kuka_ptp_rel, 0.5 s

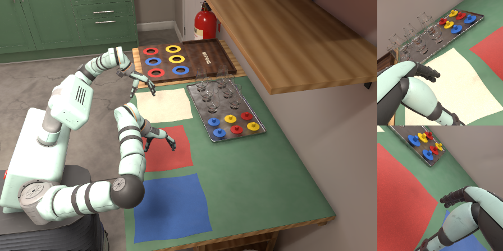R joints 133 52 -71 114 118 -118 130, 549 -20 92, -1 0 -100, 100 0 -1, 81, tips 13 -10 103, 18 89 104, 3 90 105. L joints 45 91 24 122 131 -116 95, 507 319 104, -5 -24 -97, -99 -12 8, 81, tips 13 10 103, 18 -89 104, 3 -90 105. Torso joints 32. Base. Camera 521 -886 943, 12 75 -65, 99 -16 0

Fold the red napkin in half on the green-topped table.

R: PTP_REL {A1 0.57, A2 0.05, A3 0.04, A4 -0.08, A5 0.48, A6 -0.24, A7 0.10}
L: PTP_REL {A1 33.76, A2 -3.10, A3 -37.00, A4 2.12, A5 -5.54, A6 2.23, A7 6.52}
SET_torso({t1 -1.8})
